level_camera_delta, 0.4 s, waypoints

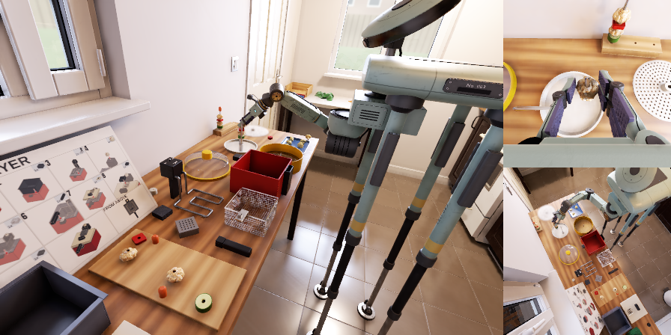R -18 417 1250, -62 74 26, 38 -1 92, 38. Base. Camera 546, 3 48 88, 100 -7 0

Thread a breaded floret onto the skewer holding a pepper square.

R500500500500500500510 B500500500
